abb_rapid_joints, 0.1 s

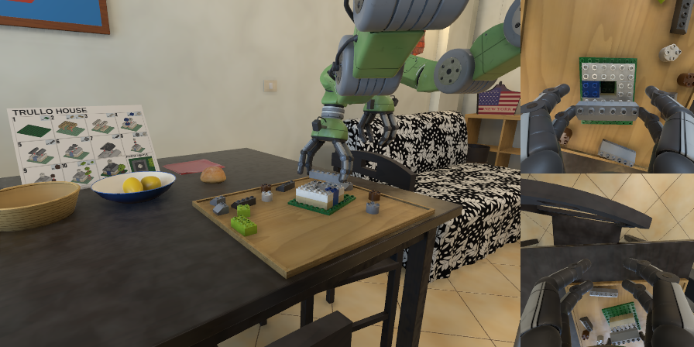R joints 20 -13 64 56 129 136 -70, 476 -340 150, 0 0 -100, -100 2 0, 45, tips 18 -31 147, 18 31 146, -18 30 147, -18 -30 147. L joints -39 -2 54 43 125 132 5, 422 -42 91, -5 20 -98, 96 26 0, 109, tips 19 63 147, 18 -62 146, -18 -53 147, -18 54 147. Torso joints 744. Base. Camera -137 541 303, 80 -54 -26, -56 -83 -1
T_ROB_R: MoveAbsJ [19.5,-12.8,63.9,55.8,128.6,136.0,-69.8], vmax, fine, tool0;
T_ROB_R: g_MoveTo 45.3;
T_ROB_R: Set_thumb [18.4,-30.7,146.9];
T_ROB_R: Set_index [18.4,30.6,146.4];
T_ROB_R: Set_middle [-18.4,30.3,146.6];
T_ROB_R: Set_ring [-18.4,-30.4,146.5];
T_ROB_L: MoveAbsJ [-39.3,-1.9,54.0,42.9,124.6,131.8,5.1], vmax, fine, tool0;
T_ROB_L: g_MoveTo 109.0;
T_ROB_L: Set_thumb [18.5,62.8,146.9];
T_ROB_L: Set_index [18.4,-62.2,146.4];
T_ROB_L: Set_middle [-18.4,-53.1,146.7];
T_ROB_L: Set_ring [-18.4,54.1,146.6];
Set_torso [743.9];
Set_base [0.0,0.0,0.0];

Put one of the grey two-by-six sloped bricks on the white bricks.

T_ROB_R: g_MoveTo 45.8;
T_ROB_R: Set_thumb [18.4,-30.9,146.9];
T_ROB_R: Set_index [18.4,30.6,147.1];
T_ROB_R: Set_middle [-18.4,30.1,146.7];
T_ROB_R: Set_ring [-18.4,-31.0,146.8];
T_ROB_L: MoveAbsJ [-39.1,-1.9,53.1,43.3,125.6,130.8,5.6], vmax, fine, tool0;
T_ROB_L: g_MoveTo 109.5;
T_ROB_L: Set_thumb [18.5,62.9,146.9];
T_ROB_L: Set_index [18.4,-62.8,147.1];
T_ROB_L: Set_middle [-18.4,-42.4,146.6];
T_ROB_L: Set_ring [-18.4,43.3,146.6];
Set_base [0.0,-0.1,0.0];
